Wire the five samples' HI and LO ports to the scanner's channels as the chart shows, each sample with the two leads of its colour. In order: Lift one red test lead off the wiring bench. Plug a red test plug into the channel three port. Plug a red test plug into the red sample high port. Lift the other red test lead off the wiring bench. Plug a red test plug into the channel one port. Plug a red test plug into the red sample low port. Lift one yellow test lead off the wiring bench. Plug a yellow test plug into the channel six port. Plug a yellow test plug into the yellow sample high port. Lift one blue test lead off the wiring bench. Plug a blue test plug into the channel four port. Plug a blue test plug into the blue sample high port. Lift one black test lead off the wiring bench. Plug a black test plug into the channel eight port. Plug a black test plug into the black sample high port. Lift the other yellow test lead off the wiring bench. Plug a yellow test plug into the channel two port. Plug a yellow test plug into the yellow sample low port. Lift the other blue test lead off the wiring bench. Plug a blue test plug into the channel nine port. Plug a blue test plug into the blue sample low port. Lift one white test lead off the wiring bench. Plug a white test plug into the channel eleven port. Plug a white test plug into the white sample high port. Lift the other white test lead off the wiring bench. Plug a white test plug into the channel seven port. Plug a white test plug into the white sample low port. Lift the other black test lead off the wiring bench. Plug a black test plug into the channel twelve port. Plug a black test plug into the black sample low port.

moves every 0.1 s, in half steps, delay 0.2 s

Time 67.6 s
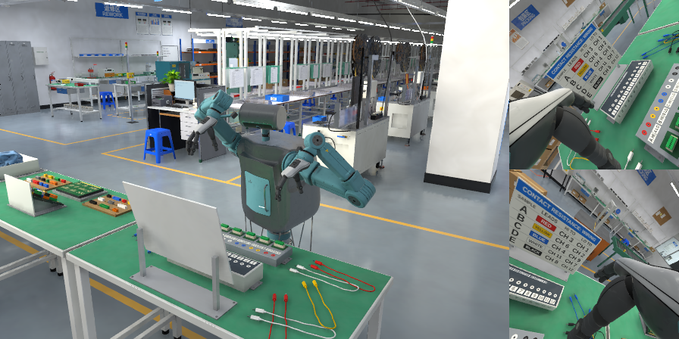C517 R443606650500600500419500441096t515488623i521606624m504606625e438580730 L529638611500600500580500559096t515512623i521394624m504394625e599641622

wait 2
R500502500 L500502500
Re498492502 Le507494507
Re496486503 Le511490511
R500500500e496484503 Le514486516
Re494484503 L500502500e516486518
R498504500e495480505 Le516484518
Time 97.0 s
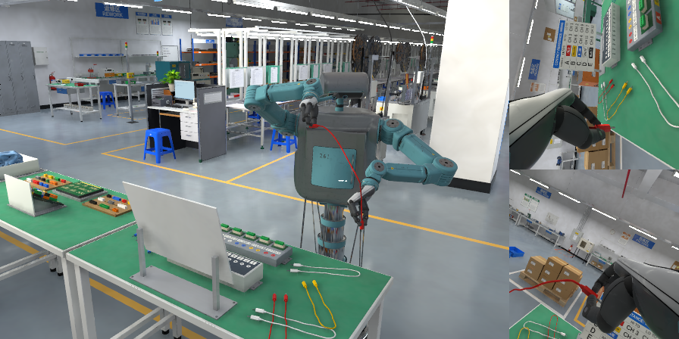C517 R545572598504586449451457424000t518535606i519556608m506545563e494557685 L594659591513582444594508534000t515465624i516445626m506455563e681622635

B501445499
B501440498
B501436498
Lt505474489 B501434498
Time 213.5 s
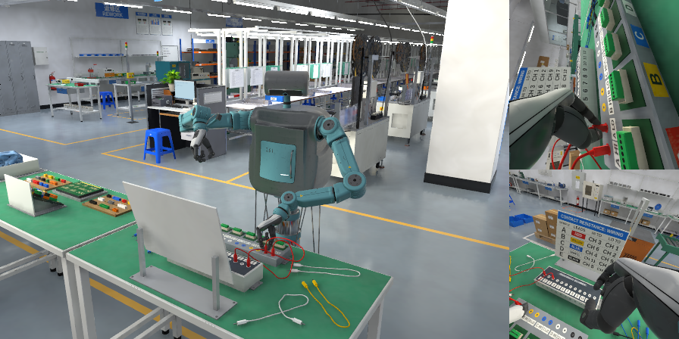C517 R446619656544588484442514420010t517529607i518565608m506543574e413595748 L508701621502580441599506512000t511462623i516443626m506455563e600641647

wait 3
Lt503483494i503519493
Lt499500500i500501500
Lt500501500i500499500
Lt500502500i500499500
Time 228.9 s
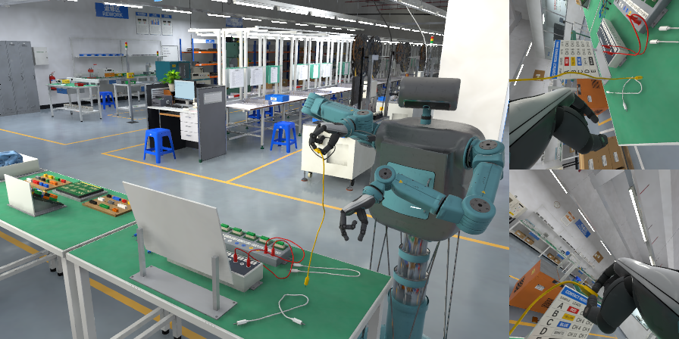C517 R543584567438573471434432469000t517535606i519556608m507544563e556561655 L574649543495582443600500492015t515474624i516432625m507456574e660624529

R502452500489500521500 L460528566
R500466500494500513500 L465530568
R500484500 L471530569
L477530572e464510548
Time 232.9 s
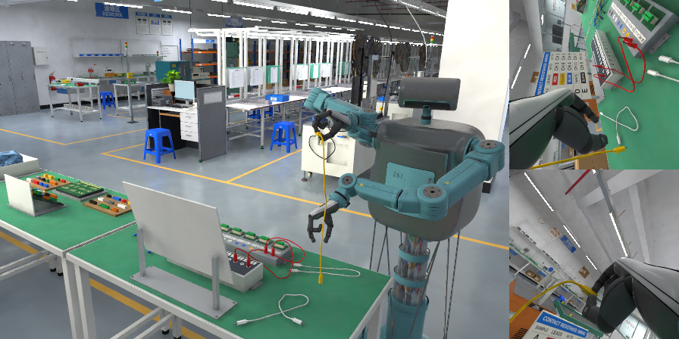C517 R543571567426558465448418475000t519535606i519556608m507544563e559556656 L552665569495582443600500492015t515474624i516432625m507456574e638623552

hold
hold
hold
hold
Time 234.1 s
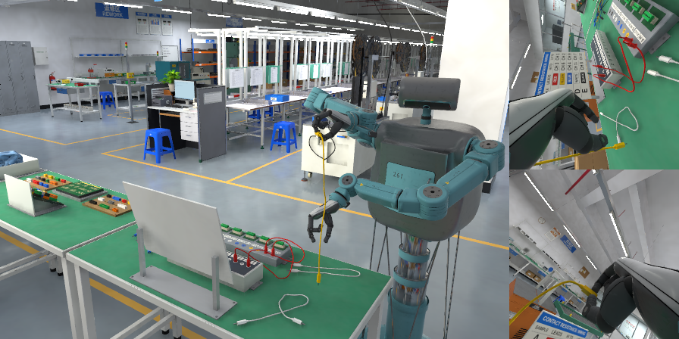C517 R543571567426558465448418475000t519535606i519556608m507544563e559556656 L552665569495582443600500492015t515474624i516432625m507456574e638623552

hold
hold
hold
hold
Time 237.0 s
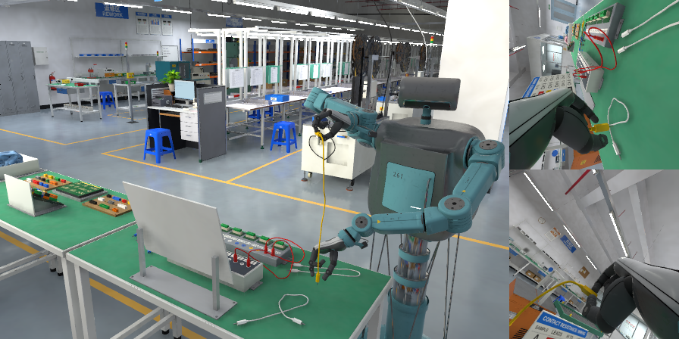C517 R543571567426558465448418475000t519535606i519556608m507544563e559556656 L549687548469581449587502451015t515474624i516432625m507456574e651628538

L498500502
hold
L500500502
hold
hold
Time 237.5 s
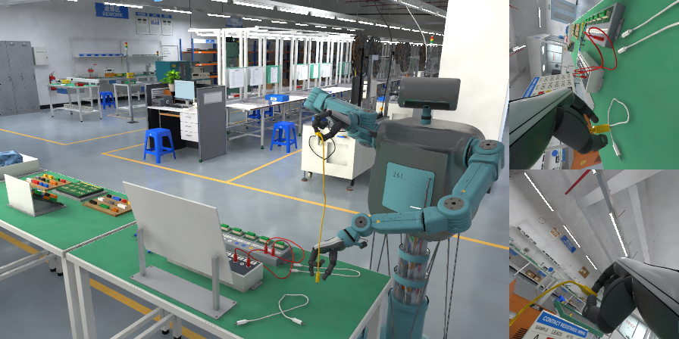C517 R543571567426558465448418475000t519535606i519556608m507544563e559556656 L549687548469581449587502451015t515474624i516432625m507456574e650628539

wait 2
Lt501495500i500505500
L498500498502500500500
Li500505500e498492498
Lt500496500i500506500
Lt500496500i500505500
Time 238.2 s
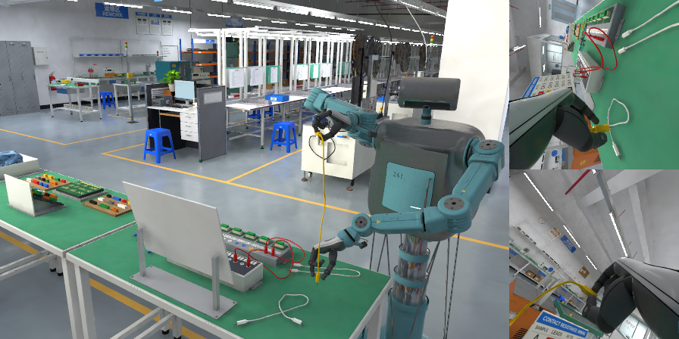C517 R543571567426558465448418475000t519535606i519556608m507544563e559556656 L549687548469581450587503451009t515470624i516436626m507456574e650628539

Lt500496500i501506500
Lt500496500i501506500
Lt500499500i500502500
Lt501490497i502510496m500500499
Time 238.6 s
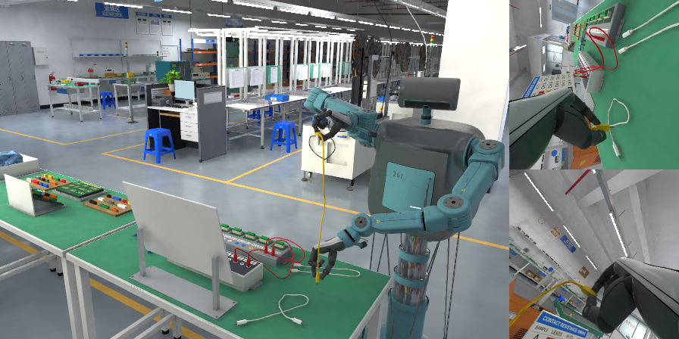C517 R543571567426558465448418475000t518535606i519556608m507544563e559556656 L549687548469581450587503451003t515466625i516442626m507456574e650627538

Lt502481492i503519491m500500497
Lt503474489i505525488
Li505524489m500500497
Lm500500497
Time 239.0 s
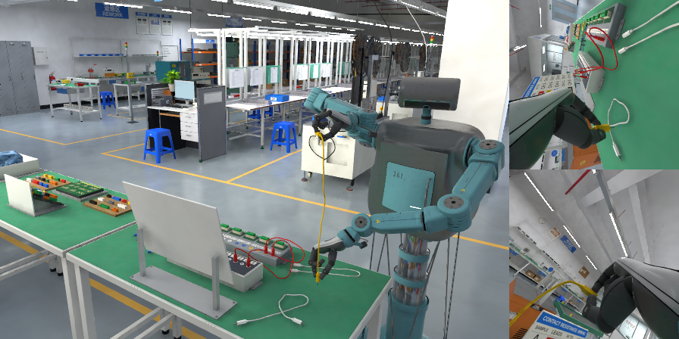C517 R543571567426558465448418475000t518535606i519556608m507544563e559556656 L549687548469581450587503451000t515465624i516444625m507456572e650627538

Lm500500497
Ri504483486 Lm500500497
hold
Lm500500497
hold
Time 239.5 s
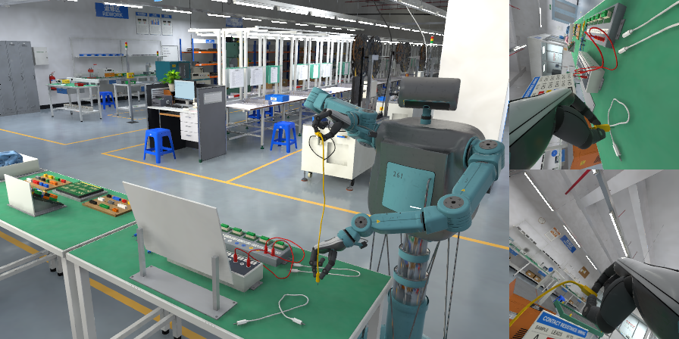C517 R543571567426558465448418475000t519535606i519556608m507544563e559556656 L549687548469581450587503451000t515464624i516444625m507456568e650627538

hold
Lm500500497
hold
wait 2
L502494500
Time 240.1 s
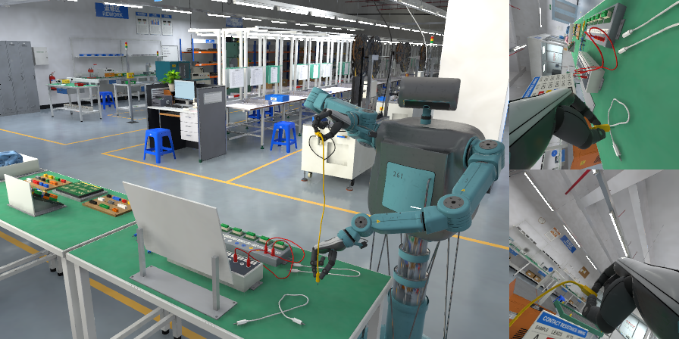C517 R543571567426558465448418475000t519535606i519556608m507544563e559556656 L549687548469581450587503451000t515464624i516444625m507456564e650627538

R502498498499500494500 L508470497500498500500
R505498495500498486500 L519442490500494500500
R512498487500498480500 L541430477500486500500
R518498482499498476500 L563432463502476502500
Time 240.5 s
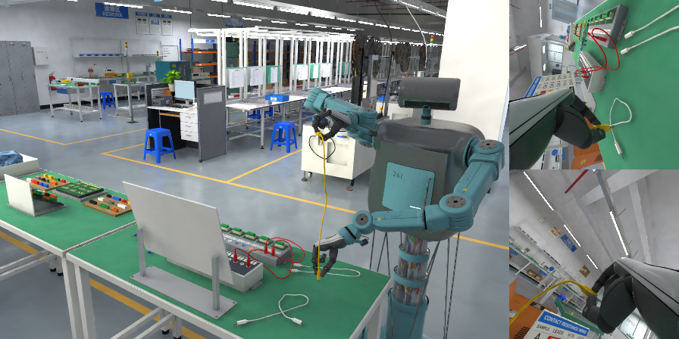C517 R544571567428560465445420476000t519535606i519556608m507544563e559556656 L550683547470581450588503452000t515464624i516444625m507456563e651626537

R527500473499496476500 L580444455502472502500
R532500468501496476500 L586456452500474500500e566484452
R534500466501496474500 L591466451500476498500e570482456
R534500466499496474500 L593470449502476498500e573484461
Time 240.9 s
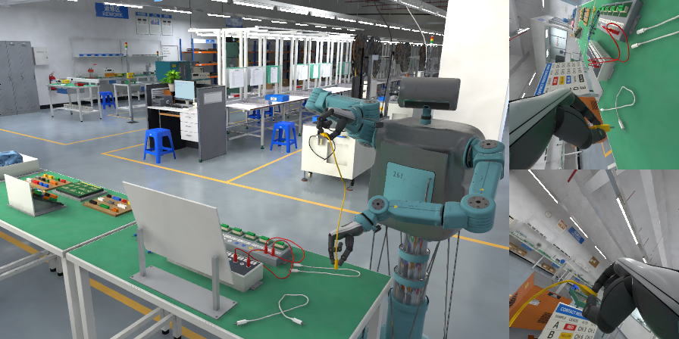C517 R548572562440571463433430474000t519535606i519556608m507544563e560556653 L564669540477581446594505466000t515464624i516444625m507456563e661623527

R534500466499498476500 L593472447502476500500e577486465
R530500469499498476500 L593474447500474500500e576486471
R525500475499496476500 L591476449500470500500e571486478
R518500482499496476500 L582480454502468500500
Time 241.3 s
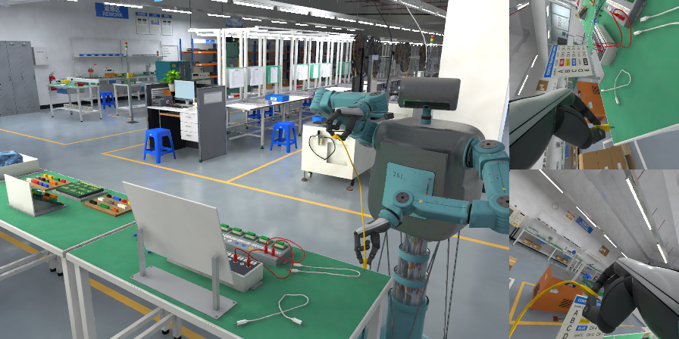C517 R556572555455581462422444473000t519535606i519556608m507544563e563556646 L584663529486581444598505483000t515464624i516444625m507456563e677619519

R509500489500498480500 L556488469502470500500
R503500494500498486500 L528494483502476498500
R500500498499498492500 L509498495
R498500500 L502498500500496500500
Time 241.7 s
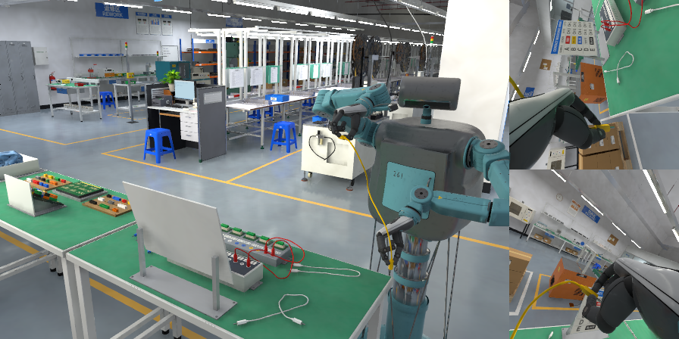C517 R560572552469587462415457471000t519535606i519556608m507544563e565557643 L599659521497582443600506504000t515464624i516444625m507456563e689617516

hold
hold
hold
hold
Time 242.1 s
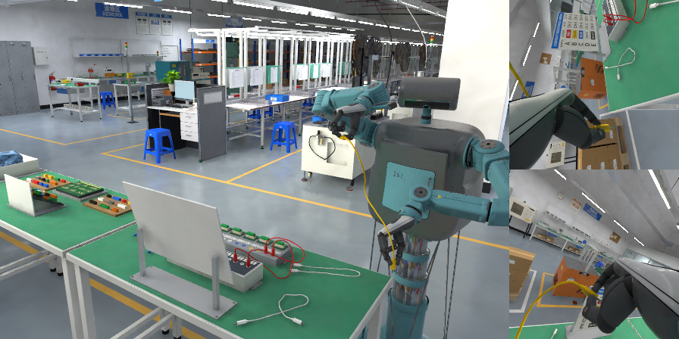C517 R560572552471588461414459470000t519535606i519556608m507544563e565557643 L600659520499582443600506507000t515464624i516444625m507456563e689617516

Rt500516492
hold
L500500498
hold
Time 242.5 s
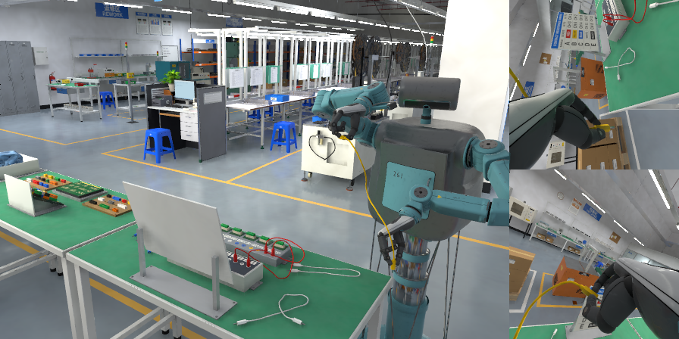C517 R560572552471588461414459471000t518535606i519556608m507544563e565557643 L600659520499582443600506507000t515464624i516444625m507456563e689617516

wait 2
B500498500
B500495501
B501489502
B501483503
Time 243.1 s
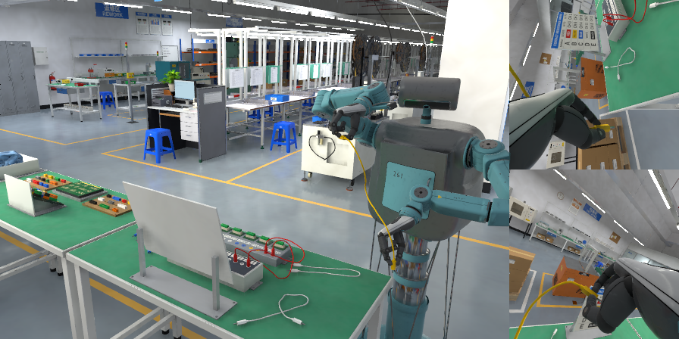C517 R560572552471588461414459471000t518535606i519556608m507544563e564557643 L600659520499582443600506507000t515464624i516444625m507456563e689617516

B501477504
B502472505
B502467506
B502462507
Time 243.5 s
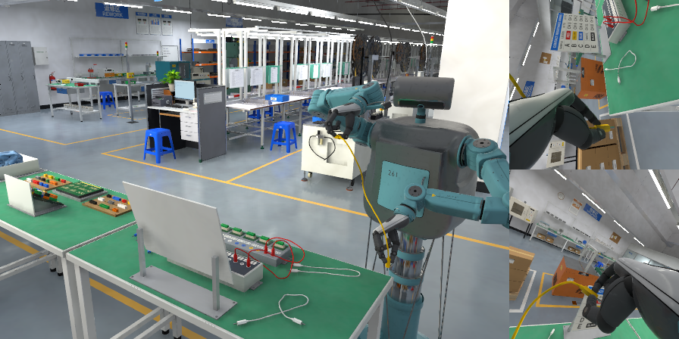C517 R557572555472588461414459470000t518535606i519556608m507544563e560557647 L597659524500582443600506508000t515464624i516444625m507456563e685617521

B503458507
L500500502 B503453508
B503449509
B503445510
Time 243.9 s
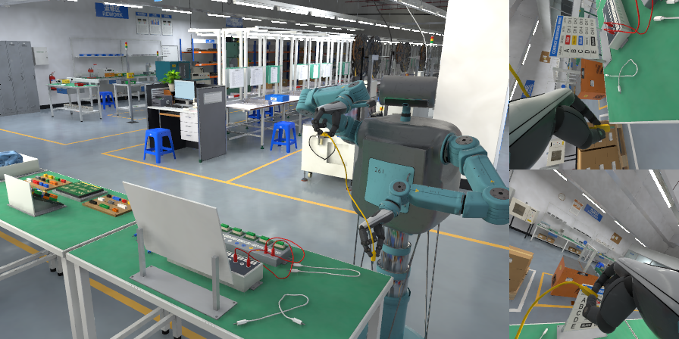C517 R546572565472588460415459468000t518535606i519556608m507544563e548557656 L587659535501582443599506510000t515464624i516444625m507456563e676617533

B504441510
B504438511
B504435512
B505433512
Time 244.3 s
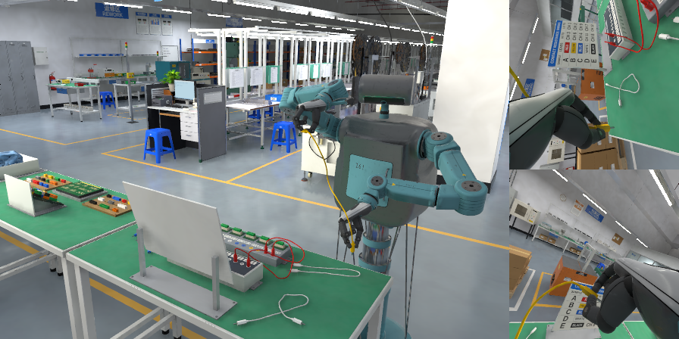C517 R532572579473588460416459466000t518535606i519556608m507544563e531557670 L573659550503582443599506513000t515464624i516444625m507456563e663617551

B505431512
B505429512
B505428513
B505427513
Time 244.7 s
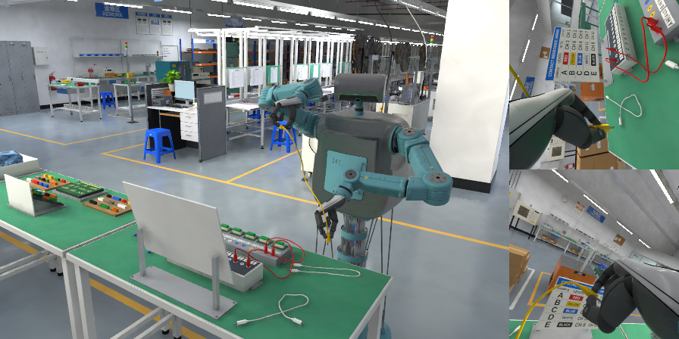C517 R513572595475588459417459463000t518535606i519556608m507544563e509557686 L556659567505582443598506517000t515464624i516444625m507456563e645617571

B505427513
B505427513
B504428513
B504429512
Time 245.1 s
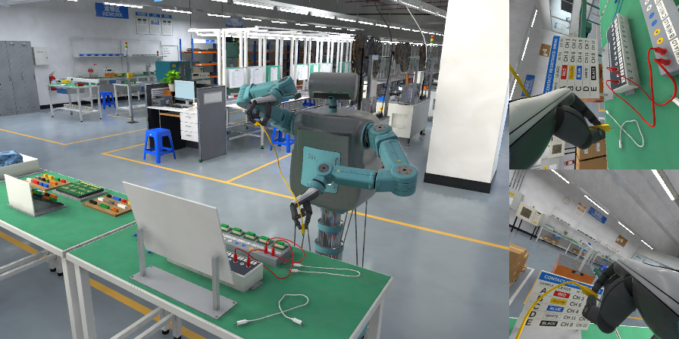C517 R493572612477588458419459459000t518535606i519556608m507544563e485557703 L536659586507582443598506521000t515464624i516444625m507456563e625617593

B505431512
B505433512
B504435512
B504437511
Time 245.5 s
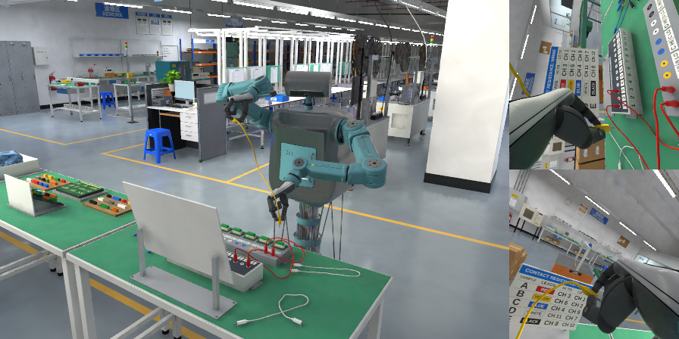C517 R472572628478587457420459456000t518535606i519556608m507544563e461557718 L516659604509582444597506524000t515464624i516444625m507456563e605617614

B504441510
B504445510
B503448509
B503452508
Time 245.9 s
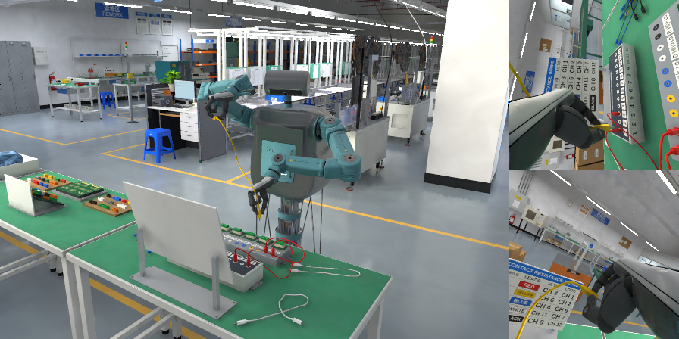C517 R453572641480587456422459454000t518535606i519556608m507544563e439557731 L498659618511582444596506528000t515464624i516444625m507456563e587617632

B503457508
B502462507
B502467506
B502472505
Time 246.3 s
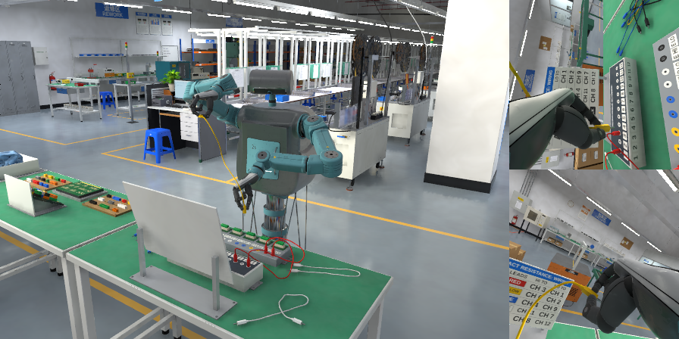C517 R438572651481587455423459451000t518535606i519556608m507544563e422557740 L484659629513582444595506530000t515464624i516444625m507456563e572617645

B501478504
B501483503
B501489502
B500494501
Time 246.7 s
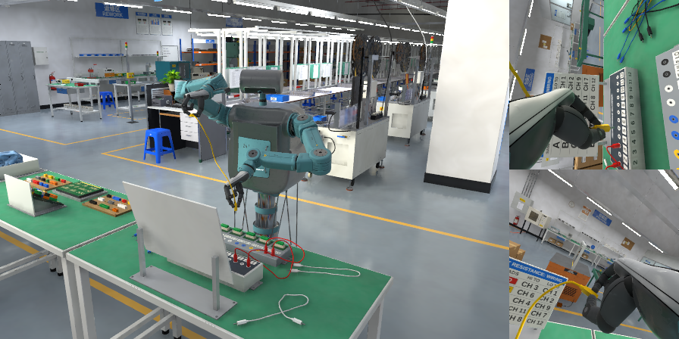C517 R429572656482588455424459450000t518535606i519556608m507544563e411557745 L475659635514582444595506532000t515464624i516444625m507456563e563617653

hold
hold
hold
hold
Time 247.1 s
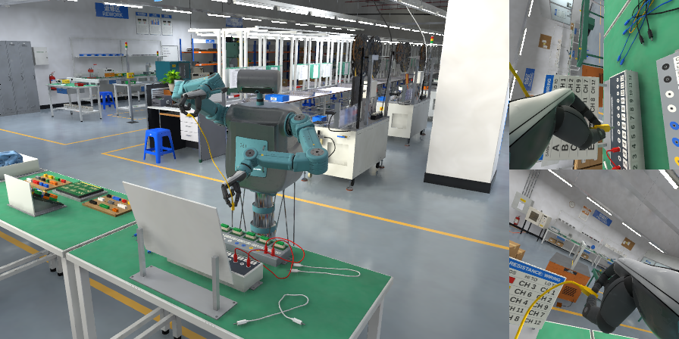C517 R427572657482588455424459450000t518535606i519556608m507544563e409557747 L473659637514582445595506532000t515464624i516444625m507456563e561617655

hold
hold
hold
hold
hold
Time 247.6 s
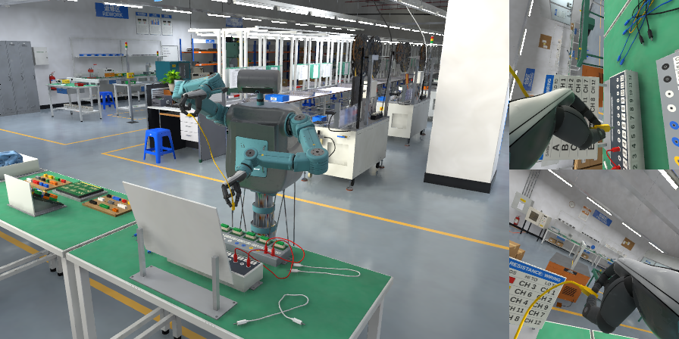C517 R427572657482588455424459450000t518535606i519556608m507544563e409557747 L473659637514582445595506532000t515464624i516444625m507456563e561617655

R498504498503498490500 L487508472
R495512493504498480500 L473516444
R490530485507496473500 L461526423
R487548478508496469500 L456532412
R483568472508496467500 L457540408500500500500
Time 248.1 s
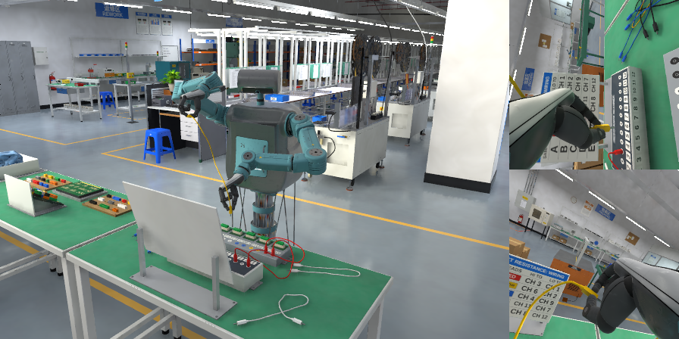C517 R427573657488589457422465449000t518535606i519556608m507544563e408559746 L471660631514582445595506532000t515464624i516444625m507456563e559618655

R482580466508496465500 L460550413e449508504
R481588461508494465500t500515492i504482485 L469566424e451516508
R481588461508494467500 L479578437e456526513
R482588464508496467500 L491576459e468530514
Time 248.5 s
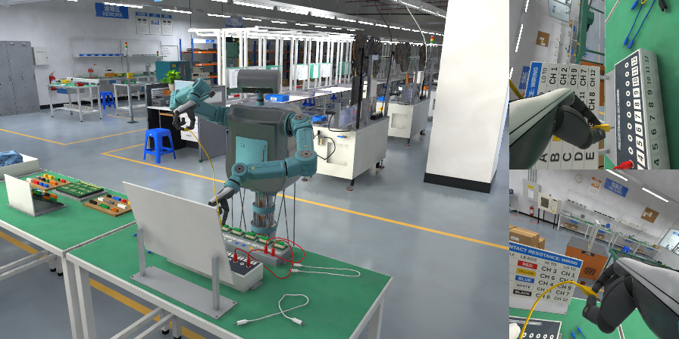C517 R425587651511592463418488445000t518535606i519556608m507544563e404568744 L462669613515582445594505533000t515464624i516444625m507456563e549619655

R484582464508496467500 L499558478e478524511
R486568470508496467500 L501532492
R489552478506496468500
R492532487505496474500
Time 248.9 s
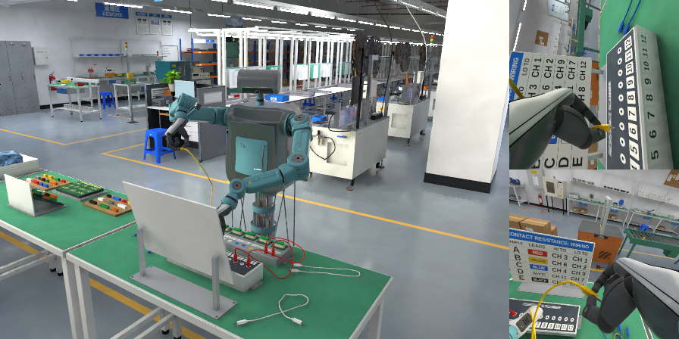C517 R421607643538588471420515441000t518535606i519556608m507544563e403580740 L459684603515582445594505532000t515464624i516444625m507456563e542624658

R495516493504498480500 L500500500
hold
R500502500 Lt504476490m500499499
hold
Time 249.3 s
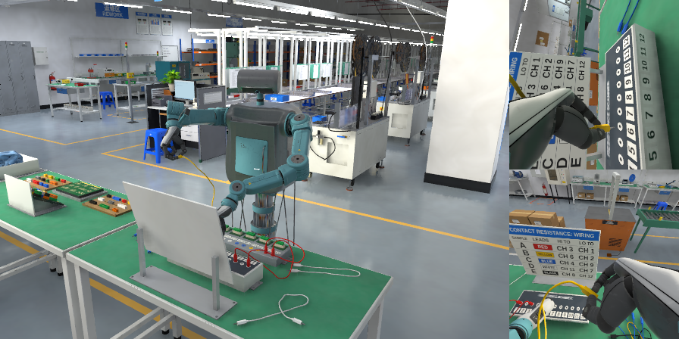C517 R420613640553581475426531441000t518535606i519556608m507544563e405586738 L459685603514582445595505532000t515464624i516444625m507456563e542625658

R498500500500500500500
hold
hold
hold
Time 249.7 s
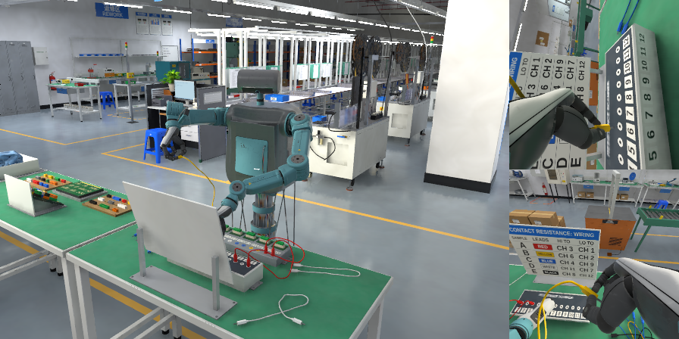C517 R420613640553581475426531441000t518535606i519556608m507544563e405587738 L459685603514582445595505532000t516464624i516444625m507455562e542625658

L498510498
L498518496500498500500
L498518498
L500510498
L500508500
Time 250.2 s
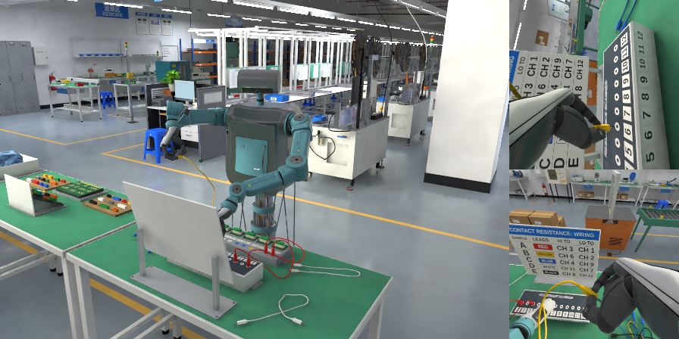C517 R420613640553581475426531441000t518535606i519556608m507544563e405587738 L459687603515582445594505533000t516464624i516444625m507455562e541626659

L500508500
L500510500
L500510500
hold
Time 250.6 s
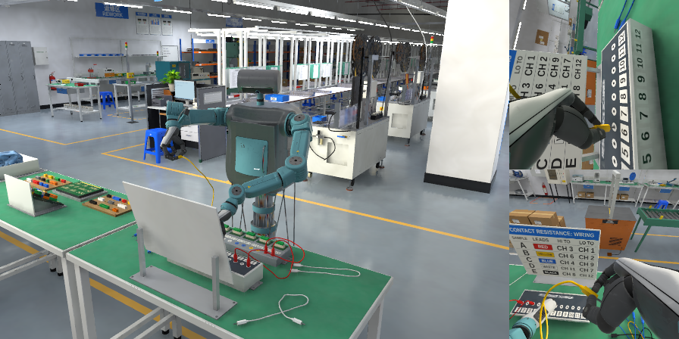C517 R420613640553581475426531441000t518535606i519556608m507544563e405586738 L459689602515582445594505533000t516464624i516444625m507455562e540627659

hold
hold
hold
hold
L502510500t505470486i506530484
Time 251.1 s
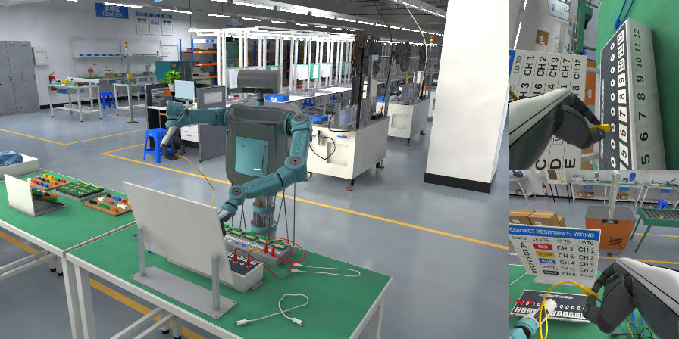C517 R420613640553581475426531441000t518535606i519556608m507544563e405587738 L459690602515582445594506533000t515464624i516444625m507455562e540627659

L502514500t505468485i506531483
L504520502t506468484i507532482
L506522503
L507526505
